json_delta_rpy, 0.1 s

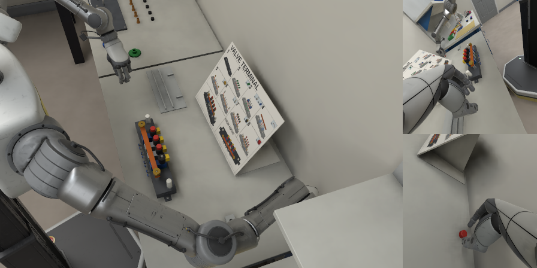R 707 -516 33, 14 -15 -98, 74 67 0, 16, tips 15 28 134, 16 73 135, 7 47 81, -11 43 71. L 475 298 144, 0 0 -100, 0 100 0, 29, tips 15 -28 134, 26 -73 136, 6 -73 136, -11 -43 71. Base. Camera 67 -746 1221, 37 47 -80, 80 -60 2

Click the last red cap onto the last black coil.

{"right": {"position": {"x": 0.7, "y": 0.2, "z": -4.8}}}
